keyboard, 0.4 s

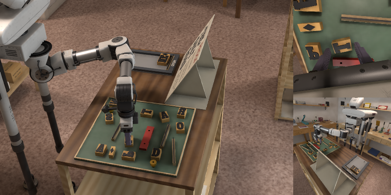R -130 1179 1264, 0 100 -1, 0 1 100, 62. Base. Camera 1226, -3 61 79, 100 5 0

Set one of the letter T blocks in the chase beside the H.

> f8
